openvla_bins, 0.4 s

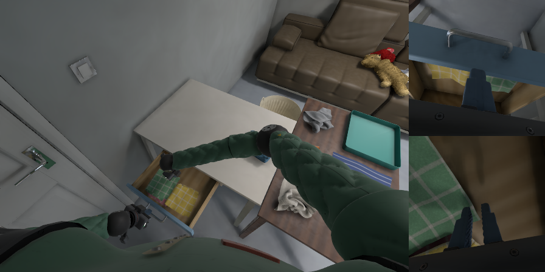R -167 227 1066, 4 45 89, 62 -71 33, 15. L -267 364 859, 25 20 95, -84 -43 32, 0. Base. Head 6 53. Camera 1689, 0 -59 -80

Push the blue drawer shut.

131 115 109 128 126 129 35 128 128 128 128 128 128 0 128 128 128 128 128
